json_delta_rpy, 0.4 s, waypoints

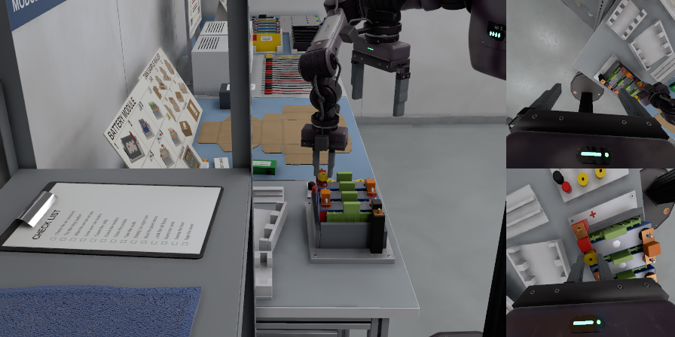R 420 -287 150, 0 0 -100, -67 75 0, 25. L 511 -5 439, 0 0 -100, 0 -100 0, 110. Base. Camera 1296 849 829, -46 -78 -42, -86 51 -2

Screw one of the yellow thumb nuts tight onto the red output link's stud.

{"right": {"position": {"x": 0.7, "y": 0.3, "z": -1.0}, "rotation": {"roll": 0.2, "pitch": 0.0, "yaw": -43.4}, "grip": 0.36}, "left": {"position": {"x": 0.1, "y": -0.2, "z": -0.1}}}
